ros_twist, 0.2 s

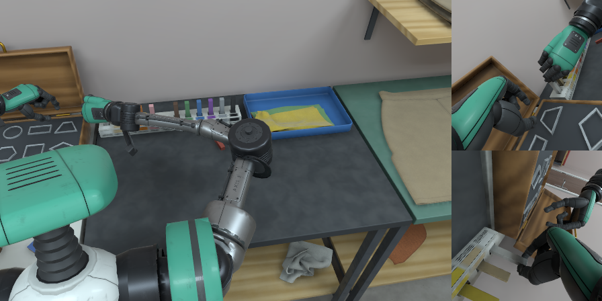R 721 12 904, 92 0 -39, -1 100 -2, 4, tips 16 32 125, 16 57 126, 7 44 67, -10 42 60, -21 40 54. L 695 143 926, 31 -36 -88, -58 67 -47, 12, tips 15 -28 125, 16 -67 126, 6 -43 74, -10 -40 66, -22 -39 59. Base. Camera -183 -200 1593, 69 -13 -72, -18 -98 1

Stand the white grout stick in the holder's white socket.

right_twist: {linear: {x: 0.003, y: 0.000, z: -0.019}, angular: {x: 0.00, y: 0.00, z: 0.00}}
right_gripper: {position: 0.000}
right_thumb: {thumb_x: 0.000, thumb_y: 0.000, thumb_z: 0.000}
right_index: {index_x: 0.000, index_y: 0.000, index_z: 0.000}
right_middle: {middle_x: 0.000, middle_y: 0.000, middle_z: 0.000}
right_ring: {ring_x: 0.000, ring_y: 0.000, ring_z: 0.000}
right_little: {little_x: 0.000, little_y: 0.000, little_z: 0.000}
left_twist: {linear: {x: 0.000, y: 0.000, z: 0.000}, angular: {x: 0.00, y: 0.00, z: 0.00}}
left_gripper: {position: 0.012}
left_thumb: {thumb_x: 0.000, thumb_y: 0.000, thumb_z: 0.000}
left_index: {index_x: 0.000, index_y: 0.000, index_z: 0.000}
left_middle: {middle_x: 0.000, middle_y: 0.000, middle_z: 0.000}
left_ring: {ring_x: 0.000, ring_y: 0.000, ring_z: 0.000}
left_little: {little_x: 0.000, little_y: 0.000, little_z: 0.000}
cmd_vel: {linear: {x: 0.000, y: 0.000}, angular: {z: 0.00}}
